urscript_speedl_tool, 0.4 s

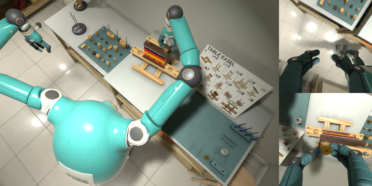R 146 815 604, -1 100 1, -92 -1 38, 23, tips 0 -20 144, 12 19 146, -12 21 147. L -562 800 579, 0 100 0, 95 0 -33, 30, tips 0 25 146, 12 -23 147, -12 -23 147. Base. Camera 1102, -2 93 36, 100 2 0

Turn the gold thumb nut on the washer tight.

speedl(in_tool([0.000, 0.000, 0.000, 0.00, 0.00, 0.00]), a=5) # right
rq_move(181) # right
set_thumb([0.000, -0.012, 0.003]) # right
set_index([0.000, 0.008, 0.001]) # right
set_middle([0.000, 0.005, 0.000]) # right
speedl(in_tool([0.000, 0.000, 0.000, 0.00, 0.00, 0.00]), a=5) # left
rq_move(194) # left
set_thumb([0.000, 0.000, 0.000]) # left
set_index([0.000, 0.000, 0.000]) # left
set_middle([0.000, 0.000, 0.000]) # left
set_base([0.000, 0.000, 0.000])
